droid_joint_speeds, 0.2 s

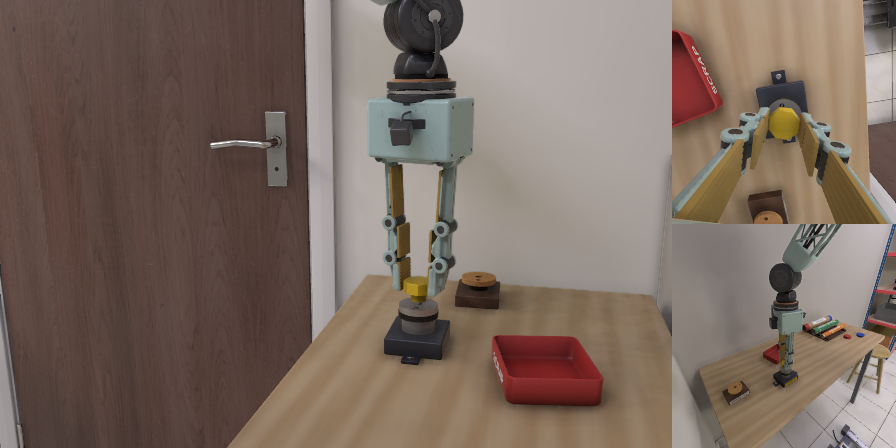R joints -26 50 93 0 38 -47, 794 368 106, 0 0 -100, -95 30 0, 39. Torso joints 153. Camera 938 -532 391, -27 93 -23, 96 28 -1

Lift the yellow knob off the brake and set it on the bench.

[0.00, 0.00, 0.00, 0.00, 0.00, -1.57, 0.83, 0.000]
